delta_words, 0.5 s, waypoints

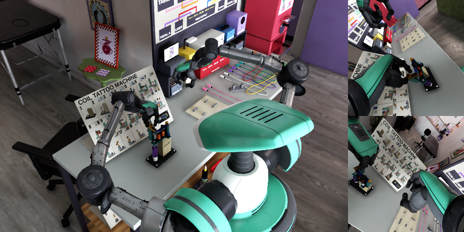R 40 752 1079, 1 100 0, -85 1 52, 7, tips 17 31 106, 18 63 108, 7 44 74, -10 40 66, -22 39 60. L -95 848 951, 5 100 1, -59 4 -81, 0, tips 3 -36 124, 28 -56 125, 6 -44 72, -9 -40 65, -22 -39 58. Base. Camera 1950, 0 65 76, 100 0 0

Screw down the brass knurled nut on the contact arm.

R right 0t500500500i500500500m500500500r500501499l500500500 L right 0 open 4t514503499i488497499m500500500r500500499l500500500 B500500500
